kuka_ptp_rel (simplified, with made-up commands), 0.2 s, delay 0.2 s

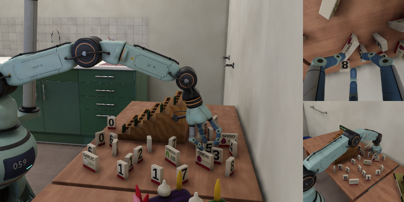R joints -19 58 45 0 50 -42, 703 264 913, 29 15 -95, 45 85 27, 47, tips 0 -31 146, 27 16 146, -27 16 146. Torso joints 275. Base. Camera 975 -801 1333, -41 88 -24, 91 42 0

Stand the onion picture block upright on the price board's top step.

PTP_REL {A1 0.05, A2 0.97, A3 0.63, A4 -0.39, A5 -1.63, A6 0.58}
GRIP(47.8)
